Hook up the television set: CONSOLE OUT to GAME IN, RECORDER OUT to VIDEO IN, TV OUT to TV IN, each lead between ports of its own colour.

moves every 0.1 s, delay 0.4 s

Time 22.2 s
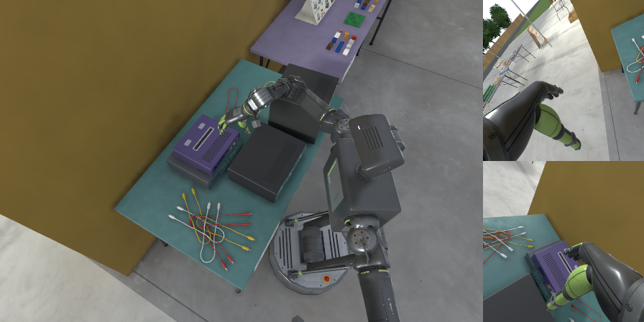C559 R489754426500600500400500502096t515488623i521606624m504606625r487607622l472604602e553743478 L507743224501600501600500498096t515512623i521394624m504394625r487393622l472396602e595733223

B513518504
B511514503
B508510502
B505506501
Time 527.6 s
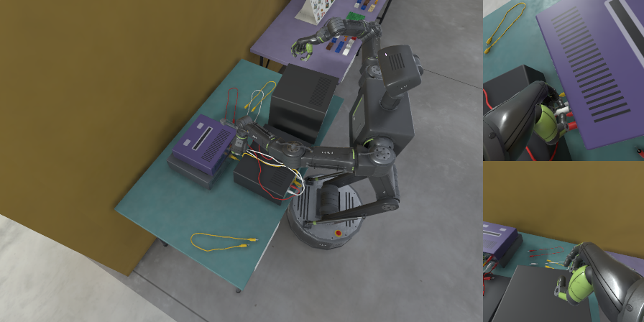C559 R570747536472590467423500564011t517529606i517566608m506544574r490540566l479539559e663737569 L493823459505584554531447579000t514465606i519444608m507455563r490457556l478458551e552752399

L494498503498494497500
L494498503498493497500
L495499503499495498500
L496499502500497499500
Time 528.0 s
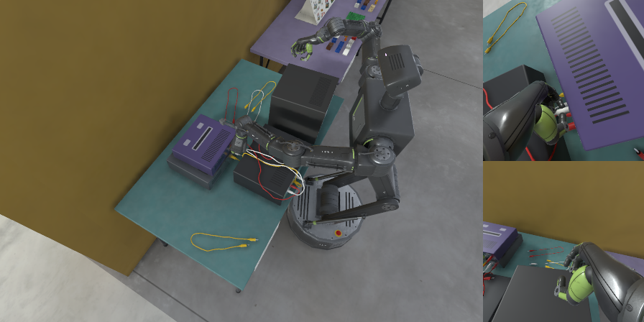C559 R570747536472590467423500564011t517529606i517566608m506544574r490540566l479539559e663737569 L493823459504585553528448581000t513465606i519444608m507455563r490457556l478458551e553753404

hold
hold
hold
hold
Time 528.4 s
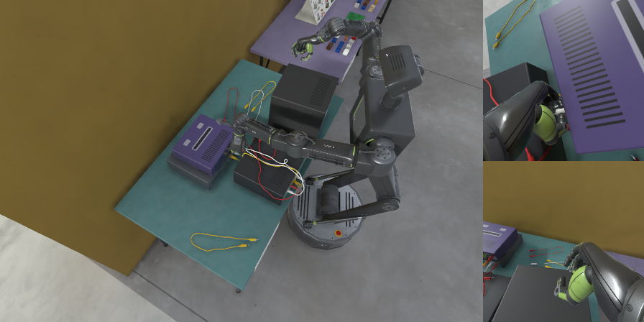C559 R570747536472590467423500564011t517529606i517566608m506544574r490540566l479539559e663737569 L491823460504586552520449584000t512464605i519444608m507455563r490457556l478458551e557754414

hold
L501499498t505490496i502510495
L505499495t500501500i500501500
L506499494t500502500i500498500
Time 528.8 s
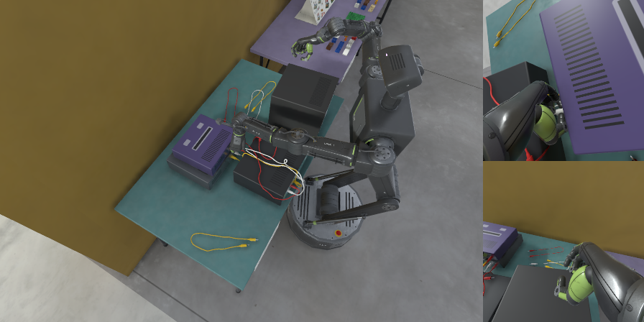C559 R570747536472590467423500564011t517529606i517566608m506544574r490540566l479539559e662737569 L491823460504586551519449584000t512464605i519444608m507455563r490457556l478458551e558754416

Lt499504501i499496500
Lt500507499i499490499m500501503r500501502l500501501
L503498497t503508500m500501506r500502505l501503503
L503495495t504504500i499495499m500500506r500501504l500502505
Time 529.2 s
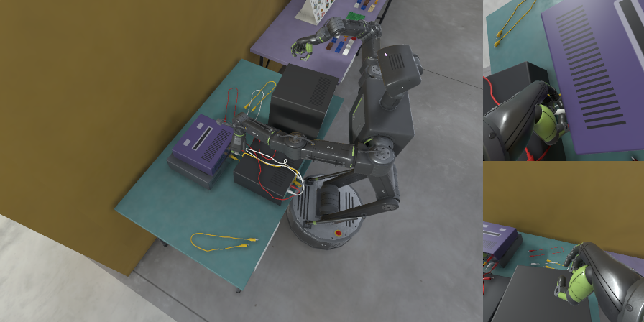C559 R569748536473590467424500564011t517529606i517566608m506544574r490540566l479539559e663737569 L492823459503586552519449584001t512466606i519444609m507455563r490457556l478458551e555753410

L502490492t504499501i500499500m500500506r500503504l500501503
L502484488t502497500m500500505r500502504l500500502
L503479486500501500500m500500504l501500502
L505475484499505501500t501499500r500500502
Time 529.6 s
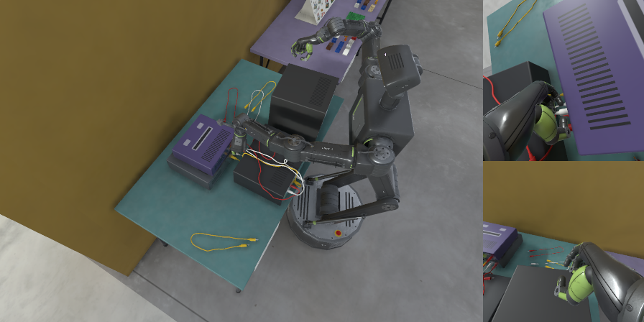C559 R570747536472590467424500564011t517529606i517566608m506544574r490540566l479539559e663737569 L493823458503586551519449584014t515474606i517434608m507456568r490458560l479461554e554753406

L506472484499510502500r500500502l501500502
L507467484498514502500l500500502
L507462485498517503500r500499502
L507459486498518503500l500500501
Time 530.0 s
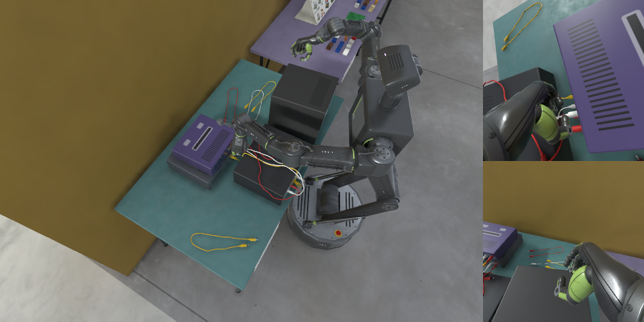C559 R569747536473590467423500564011t517529606i517566608m506544574r490540566l479539559e663737569 L494815453504586551522450584011t517472606i518434608m507456573r490460564l479461557e551748395

L507460486498518503500
L507463487498518503500
L508465487498518503500
L508470486498517503500e504481481
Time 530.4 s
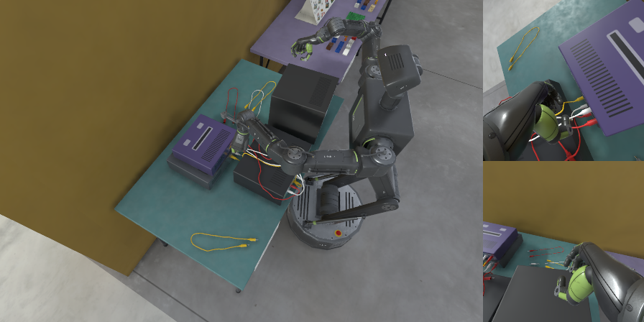C559 R569747536472590467423500564011t517529606i517566608m506544574r490540566l479539559e663737569 L496802447511588547540453579011t517471607i518434608m507456574r490460566l478461559e549742385

L508474486498517504500e505483480
L509478485499518504500
L509481484499518503500
L509484482499518503500
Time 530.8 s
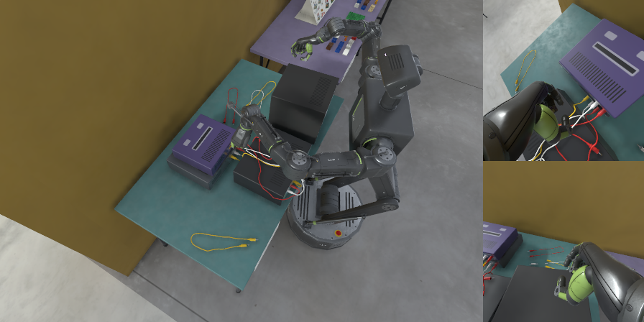C559 R569747536472590467423500564011t517529606i517566608m506544574r490540566l479539559e663737569 L499786441519590540562458566011t517471607i518434608m507456574r490460566l479461559e550733376

L509486482499518504500
L509489483500517504500
L510490483500517504500
L510492481500518504500
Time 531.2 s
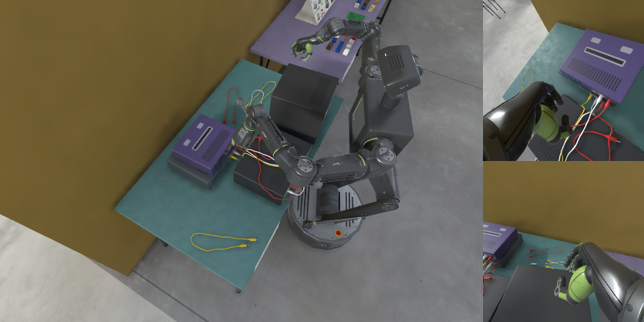C559 R569747536472590467423500564011t517529606i517566608m506544574r490540566l479539559e663737569 L503777434524592531582464545011t517471607i518434608m507456574r490460566l479461559e553727363

L510493481500518504500
L510495481500517503500
L510496480501517503500e513501476
L510497481501517504500
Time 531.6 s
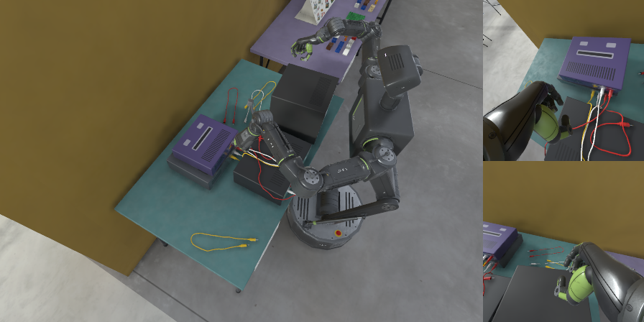C559 R569747536472590467423500564011t517529606i517566608m506544574r490540566l479539559e663737569 L507773427525594525592469524011t517471607i518434608m507456574r490460566l479461559e556727355

L511497481501517504500
L510499482501516503500
L508499485501513502500
L505499492501507501500
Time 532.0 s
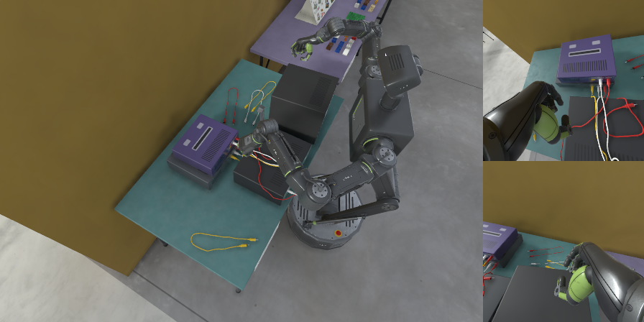C559 R569747536472590467423500564011t517529606i517566608m506544574r490540566l479539559e663736569 L511771418525595518597475496011t517471607i518434608m507456574r490460566l479461559e562728341

hold
hold
hold
L501499499
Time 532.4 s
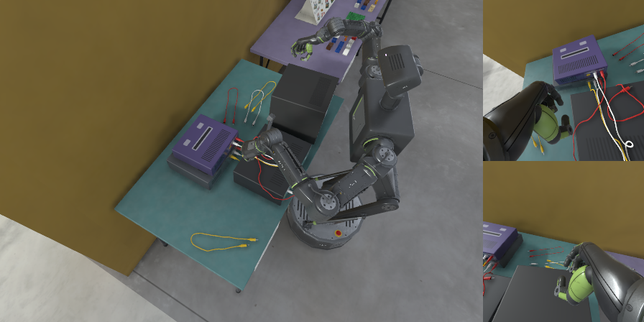C559 R570747536472590467423500564011t517529606i517566608m506544574r490540566l479539559e663736569 L514771412525596514595478477011t517471607i518434608m507456574r490460566l479461559e567730334

B502507498
B504518495
B507531492
B510542490
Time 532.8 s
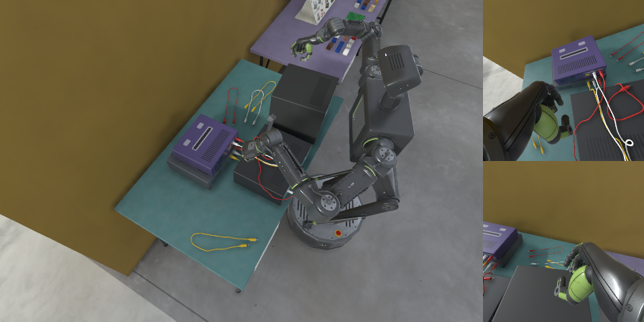C559 R569747536473590467424500564011t517529606i517566608m506544574r490540566l479539559e663736569 L514771412525596514595478477011t517471607i518434608m507456574r490460566l479461559e567730334

B512551488
B513556487
B514558486
B514557486
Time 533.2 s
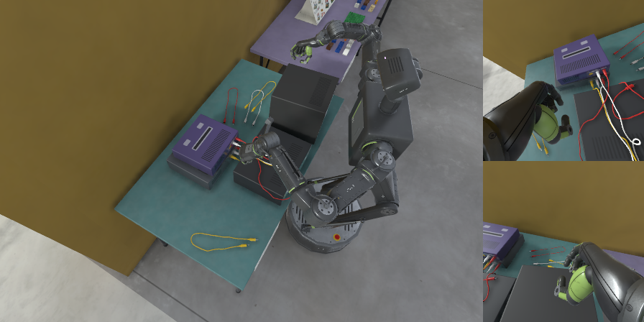C559 R568748529472590467425500566011t517529606i517566608m506544574r490540566l479539559e661736562 L510771406525596513595478476011t517471607i518434608m507456574r490460566l479461559e563730328

B513553487
B511546489
B509536491
B506525494
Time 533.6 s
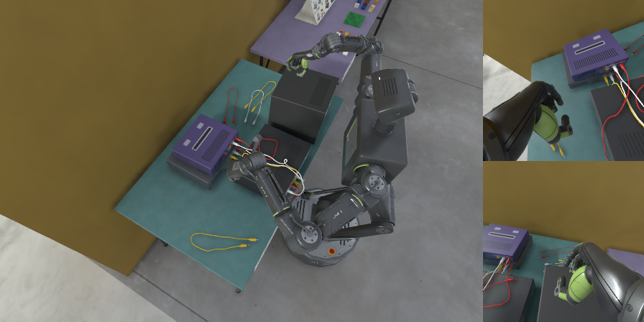C559 R561747507471591469427500569011t517529606i517566608m506544574r490540566l479539559e656736540 L498771387526596513594478472011t517471607i518434608m507456574r490460566l479461559e549730309

B503512497
hold
hold
hold
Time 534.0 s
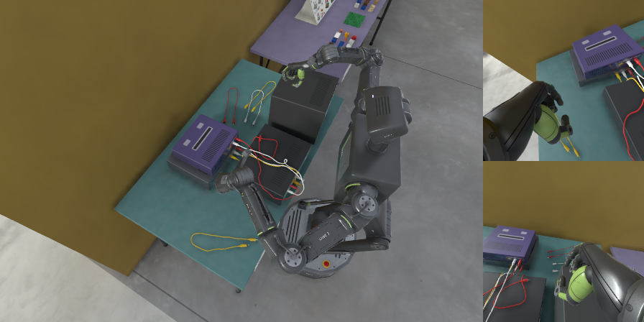C559 R554747491470591470430500571011t517529606i517566608m506544574r490540566l479539559e652736517 L488771373527596513592478469011t517471607i518434608m507456574r490460566l479461559e534730292

hold
hold
hold
hold
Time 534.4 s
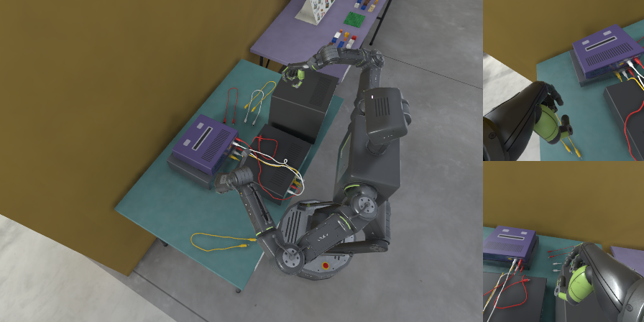C559 R555748493469590470430500571011t517529606i517566608m506544574r490540566l479539559e652737517 L488771375526596512592478469011t517471607i518434608m507456574r490460566l479461559e533730292

hold
L504499495501505501500
L506500489501510502500
L508501483502514502500
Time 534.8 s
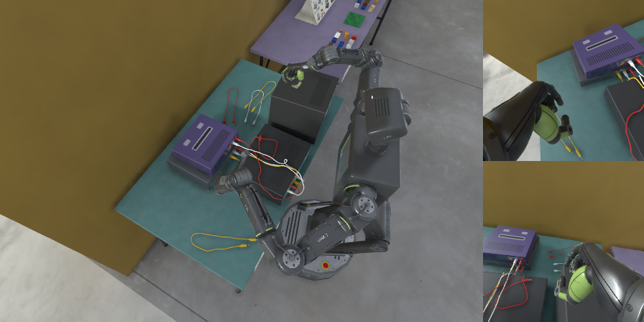C559 R555747492470590470430500571011t517529606i517566608m506544574r490540566l479539559e651736517 L488771373527596512592478469011t517471607i518434608m507456574r490460566l479461559e534730292

L510501480502517502500
L510503480503518502500
L510505481503518502500
L510507481503517502500
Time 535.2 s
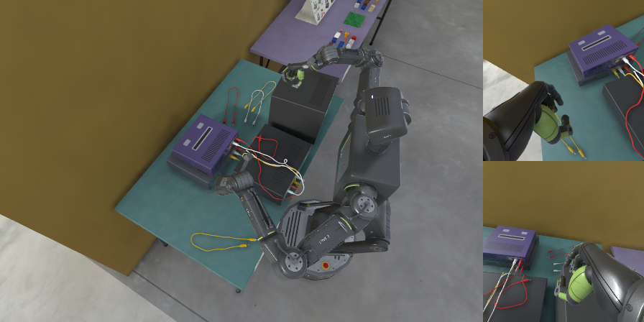C559 R555747492470590470430500571011t517529606i517566608m506544574r490540566l479539559e651736517 L489771371526596510589480459011t517471607i518434608m507456574r490460566l479461559e535731289

L509508482503517501500
L509510483503516501500
L509512483503516501500
L509515484503516501500
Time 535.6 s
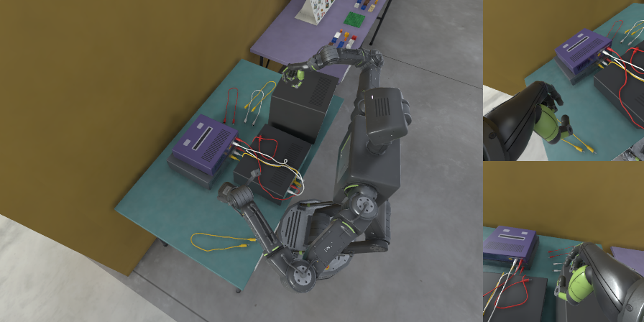C559 R555747492470590470430500571011t517529606i517566608m506544574r490540566l479539559e651736517 L493773362525596507575485436011t517471607i518434608m507456574r490460566l479461559e541735281

L508518485502515501500
L508521486502515500500
L507524487503515500500
L507529487503514500500
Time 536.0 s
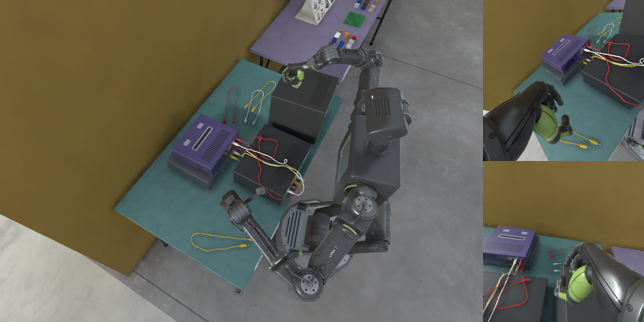C559 R555747492470590470430500571011t517529606i517566608m506544574r490540566l479539559e651736517 L497780354525597505555490417011t517471607i518434608m507456574r490460566l479461559e548739275

L507533488502513500500e502508499
L506538490502513500500e500509501
L505543492502512500500e498512503
L505549492502511500500e495516506
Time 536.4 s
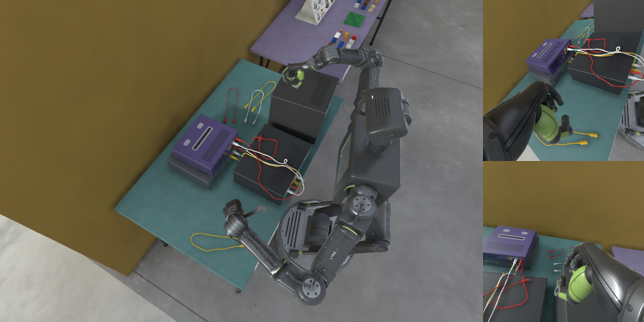C559 R555747492470590470430500571011t517529606i517566608m506544574r490540566l479539559e651736517 L500791348526596503536493407011t517471607i518434608m507456574r490460566l479461559e550743273

L504550493502511500500e495517507
L504551494502511500500e491518511
L504551494502511500500
L503549495501510501500
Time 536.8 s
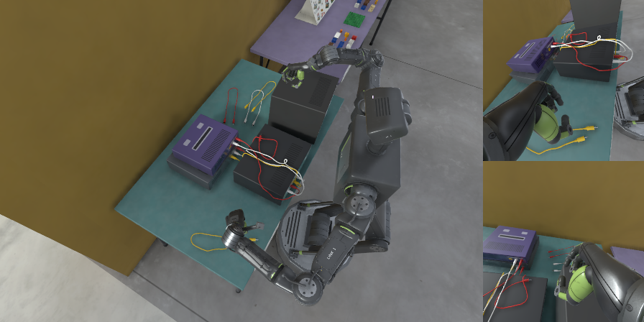C559 R555747492470590470430500571011t517529606i517566608m506544574r490540566l479539559e651736517 L502807344527596501520496402011t517471607i518434608m507456574r490460566l479461559e550747274

L503545496501509501500
L502536498501507500500
L502527499501505500500
L502514499
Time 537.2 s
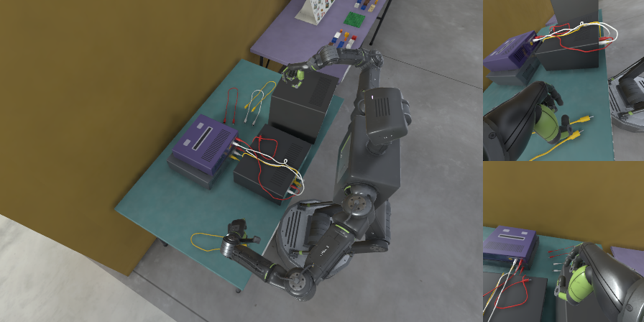C559 R555747492470590470430500571011t517529606i517566608m506544574r490540566l479539559e651736517 L504833341527596499501499400011t517471607i518434608m507456574r490460566l479461559e546758280

L501503499500501500500
hold
hold
hold
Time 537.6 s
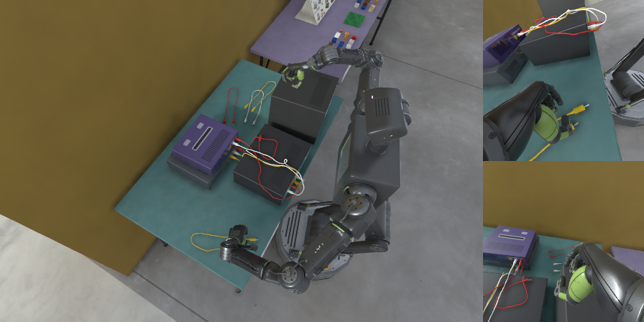C559 R555747492470590470430500571011t517529606i517566608m506544574r490540566l479539559e651736517 L504845341528596498494500400011t517471607i518434608m507456574r490460566l479461559e544764285

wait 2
L506501500
L512503501500499501500
L516506501
L515508501
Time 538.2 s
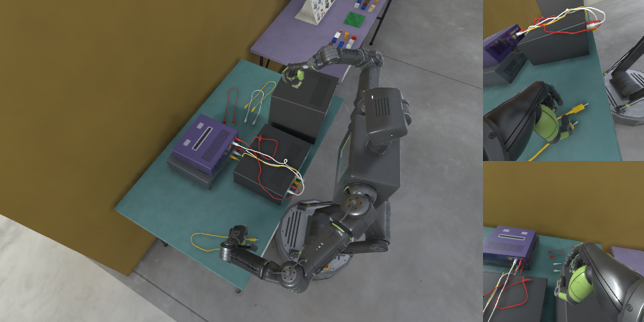C559 R555747492470590470430500571011t517529606i517566608m506544574r490540566l479539559e651736517 L504845340528596498493500400011t517471607i518434608m507456574r490460566l479461559e543765285

L510510500
L504510500e498502503
L501509500
L500506500
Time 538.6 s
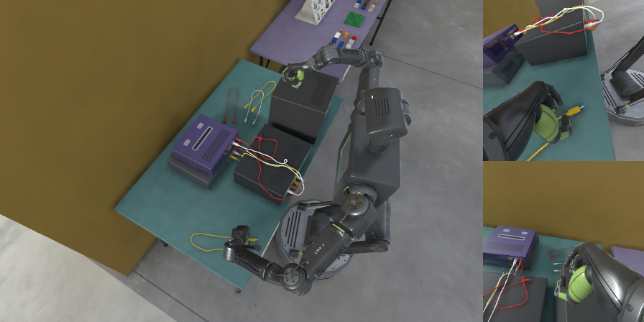C559 R555747492470590470430500571011t517529606i517566608m506544574r490540566l479539559e651736517 L509848341527596498494500400011t517471607i518434608m507456574r490460566l479461559e546765282

L500505499
L501503499
hold
hold
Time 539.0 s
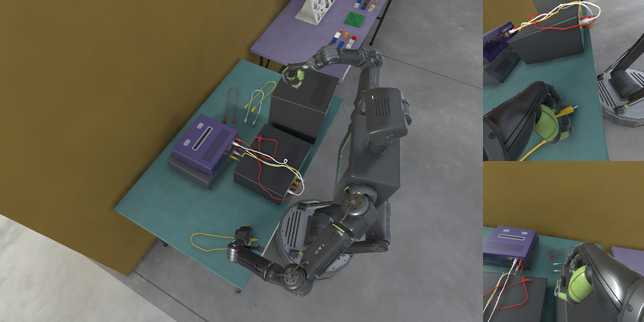C559 R555747492470590470430500571011t517529606i517566608m506544574r490540566l479539559e651736517 L511852341527596498494500400011t517471607i518434608m507456574r490460566l479461559e546766284

hold
L500500500
L501502500
L501503500
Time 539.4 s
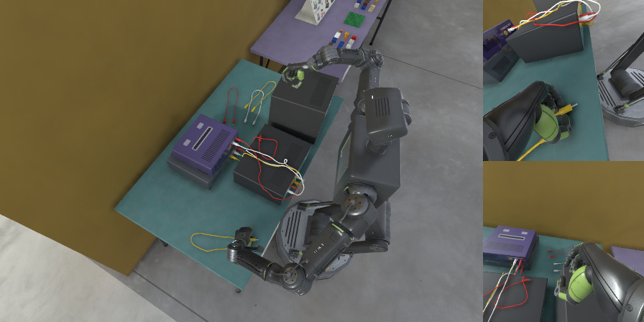C559 R555747492470590470430500571011t517529606i517566608m506544574r490540566l479539559e651736517 L511853341527596498494500400011t517471607i518434608m507456574r490460566l479461559e546767284

L501499500
hold
hold
hold
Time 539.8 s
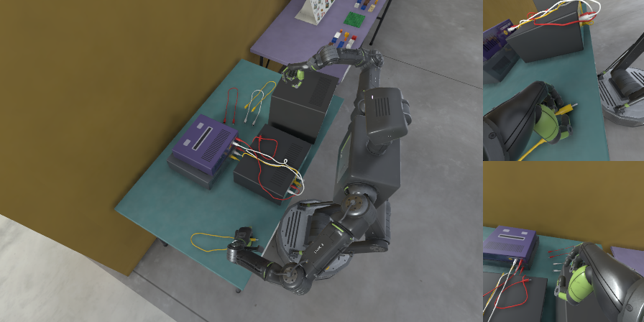C559 R555747492470590470430500571011t517529606i517566608m506544574r490540566l479539559e651736517 L511854341527596498494500400011t518471606i518434608m507456574r490460566l479461559e545767284

hold
hold
L501499499
L502498499t500495500i501505500
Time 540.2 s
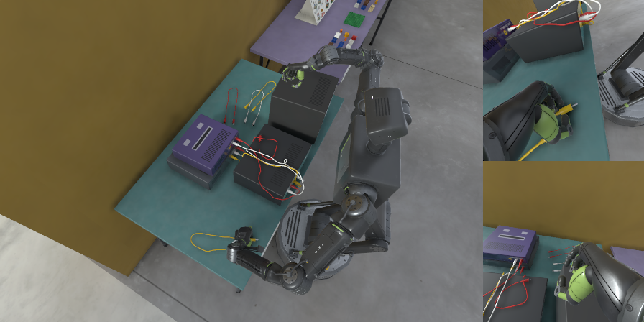C559 R555747492470590470430500571011t517529606i517566608m506544574r490540566l479539559e651736517 L511854341527596498494500400011t518471606i518434608m507456574r490460566l479461559e545767284

hold
Li500505500
Li500505500
Lt500499500i500505500
Lt500498500i501505500
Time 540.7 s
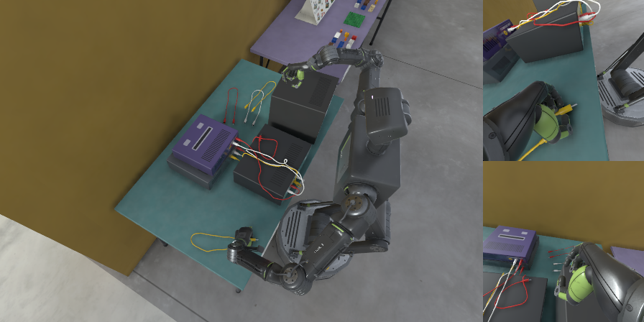C559 R555747492470590470430500571011t517529606i517566608m506544574r490540566l479539559e651736517 L511853341527596498494500400008t518469607i518437608m507456574r490460566l479461559e546767284

Lt500499498i500503498r500500499
Lt501491494i502509494m500500498r500500497l500499498
Lt502485491i503514490m500500497l501500497
Lt502484491i503514490m500500497r500500497l501499497
